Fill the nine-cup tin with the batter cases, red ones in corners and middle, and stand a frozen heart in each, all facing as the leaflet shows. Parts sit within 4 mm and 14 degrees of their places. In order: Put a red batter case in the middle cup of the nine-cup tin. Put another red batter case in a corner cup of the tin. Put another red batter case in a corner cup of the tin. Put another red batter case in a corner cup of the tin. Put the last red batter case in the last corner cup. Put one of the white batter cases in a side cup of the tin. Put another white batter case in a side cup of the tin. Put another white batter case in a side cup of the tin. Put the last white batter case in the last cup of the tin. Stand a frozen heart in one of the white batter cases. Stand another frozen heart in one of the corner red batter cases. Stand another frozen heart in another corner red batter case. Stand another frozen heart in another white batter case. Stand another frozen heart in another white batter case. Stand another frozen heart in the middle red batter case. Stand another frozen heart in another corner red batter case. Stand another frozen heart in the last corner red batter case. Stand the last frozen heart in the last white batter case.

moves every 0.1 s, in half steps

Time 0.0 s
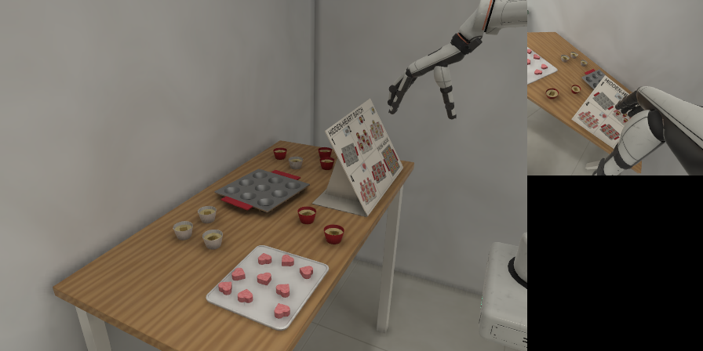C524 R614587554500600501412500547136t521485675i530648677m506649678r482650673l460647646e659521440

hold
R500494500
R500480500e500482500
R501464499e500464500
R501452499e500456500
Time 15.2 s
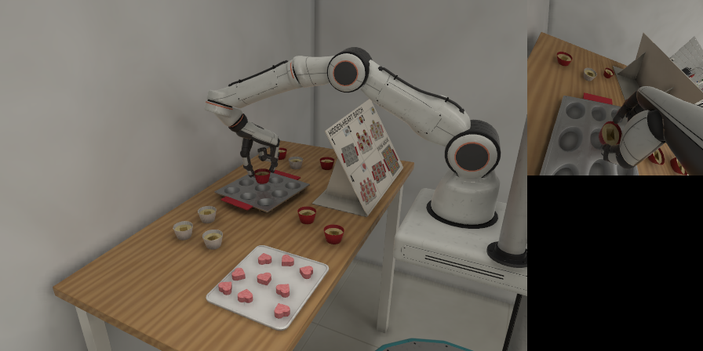C524 R494644584500600500592500539033t521528676i521603678m509562594r485559584l469558576e556551525

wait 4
R504500501
hold
hold
hold
R503518506
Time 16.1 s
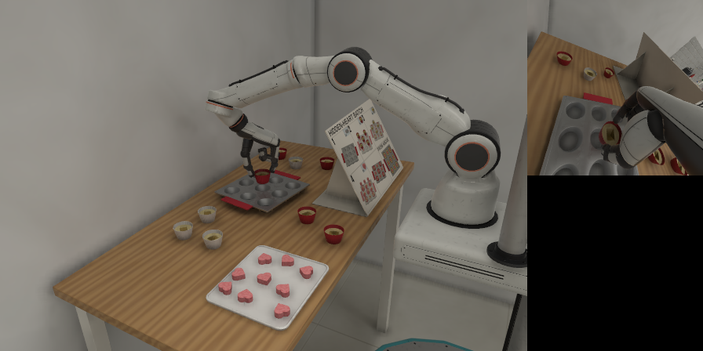C524 R494644584500600500592500539033t521528676i521603678m509562594r485559584l469558576e556551526

R503538508500498500500
R503548508
R503540503
R503528500
R503520500
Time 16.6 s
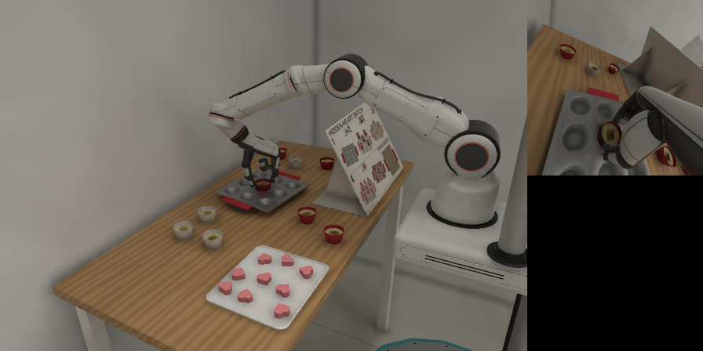C524 R494654586500600500592500540033t521528676i521603678m509562594r485559584l469558576e554555527

R503512500
R503506500
hold
hold
Rt500503500i501498500
R503502500t500501500i500500501
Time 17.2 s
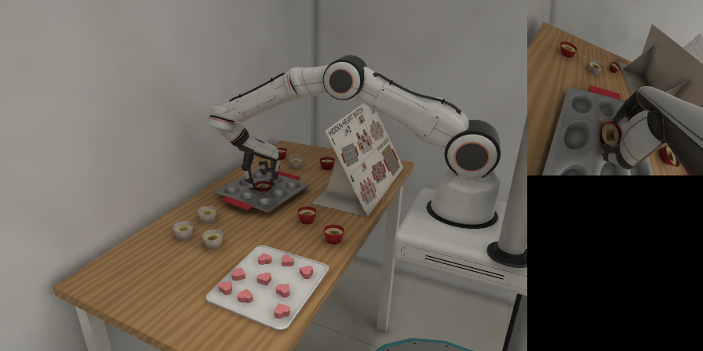C524 R494657586500600500592500540034t521528677i521603678m509562594r485559584l469558576e553556527

Rt500499500i500501500
R503498500t500498500i500502500
R504486501500498500500t500498500i500503500
R505472507t500497500i500503500
R510462536500490500500t500492500i500509500m500500504r500499503l500499502
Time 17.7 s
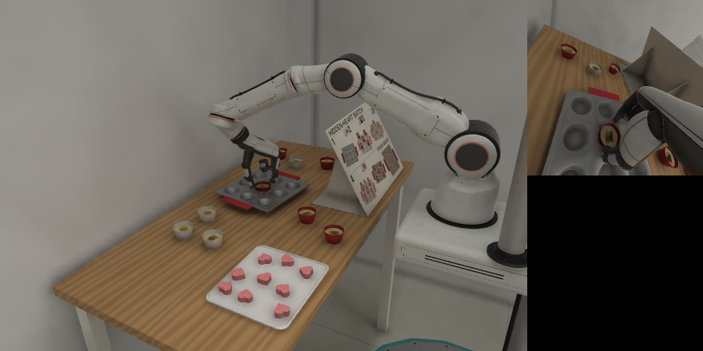C524 R494654586500600500591500541038t521525677i521606678m509562594r485559584l469558576e554554527

R517466570499478499500t500492500i500510500m500499508r500497505l501497504
R522480597497472500500m500500508r500497505l501498504
R524492609500468500500m500500506r500498504l501498504
R526498614500466500500i500501500r500500503l501500503
R527498615500466500500m500500502r500500503
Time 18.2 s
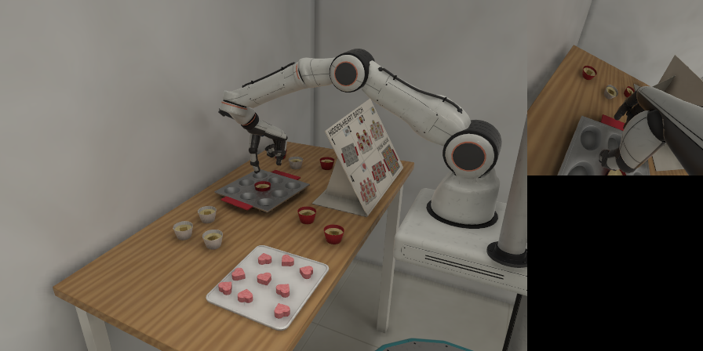C524 R499650612502600498577500563051t521517677i521615678m509562604r486556591l470555582e559553536

R527496615500466500500r500501502l500501502
R525496614501466501500m500500501r500501502
R524496615503466503500
R524494615503466503500
R523492611503468503500
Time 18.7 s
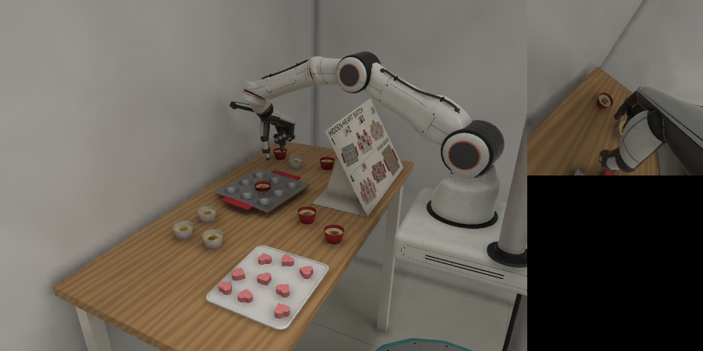C524 R506649644503600497553501585051t521517677i521616678m509562605r486557593l469556584e566557548

R522490608504470504500
R521490595506472505500
R516492577506476505500
R510494553504484504500
R505496532504492504500
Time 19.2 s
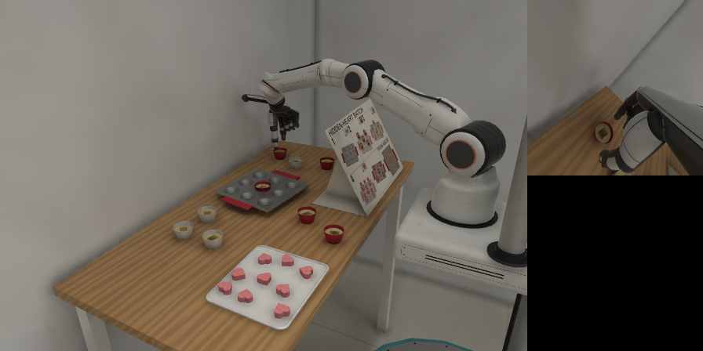C524 R511648666502600499532501595051t521517677i521616678m509562605r486557593l469556584e571565557

R501496514503496503500
R502498504
hold
R501496499501500501500
hold
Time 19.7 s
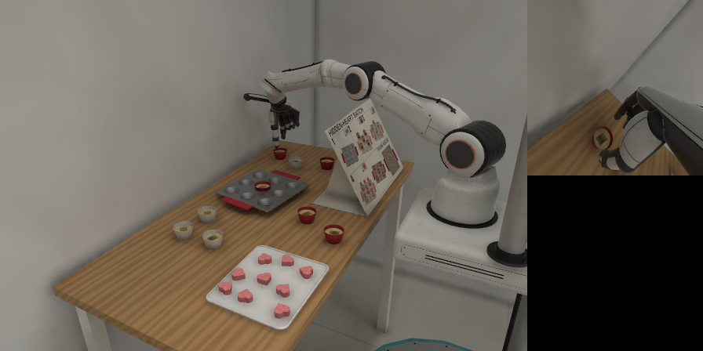C524 R511647670501600499530500595051t521517677i521616678m509562605r486557593l469556584e572565558

R500498497
hold
hold
R500498497
R500498494
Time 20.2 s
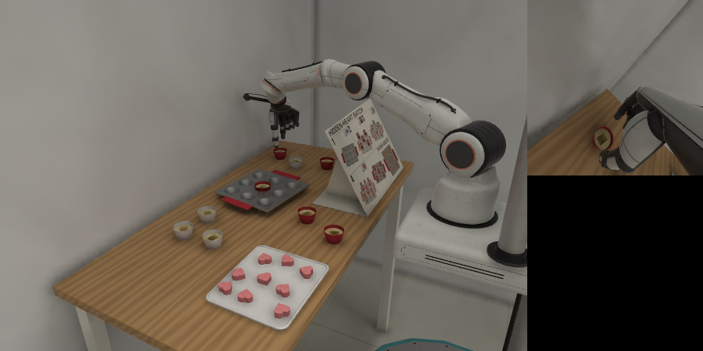C524 R511647669500600500530500595051t521517677i521616678m509562605r486557593l469556584e572565558

hold
hold
hold
R501518499t500503500i500497500
R500536497t500505500i500495500
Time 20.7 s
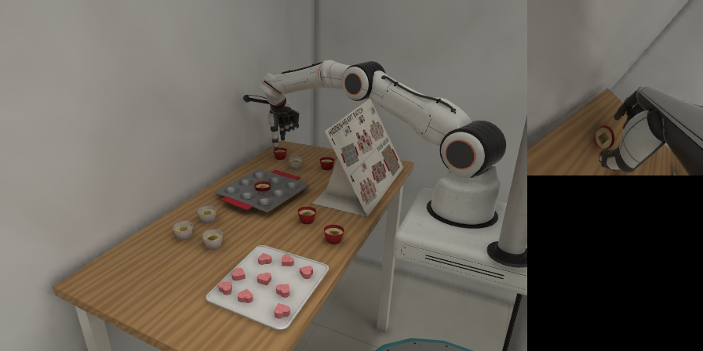C524 R511650669500600500530500595049t521518677i521614678m509562605r486557593l469556584e571566558

R500542497t500505500i500495500
R501532499t500504500i500495500
R503524497t500504500i500495500
R503514497t500504500i500495500
R501506499t500504500i500495500
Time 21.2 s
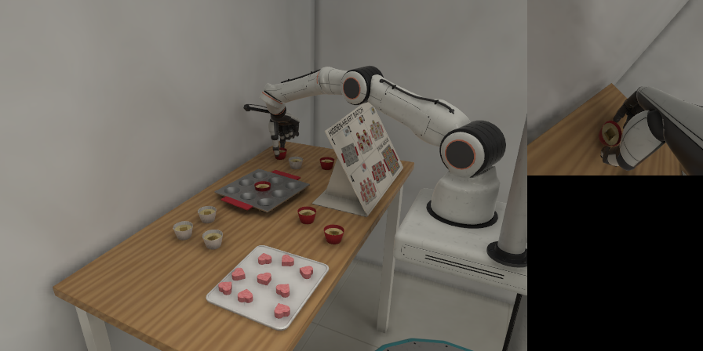C524 R510658669500600500530500595039t521524677i521607678m509562605r486557593l469556584e571569559

Rt500505500i500495500
Rt500505500i500495500
Rt500501500i500499500
R500498497t500503499i500496499m500500499r500500499l501500499
Rt500505499i500495499m500500496r500500496l501501496
R501496499i500494499m500500495
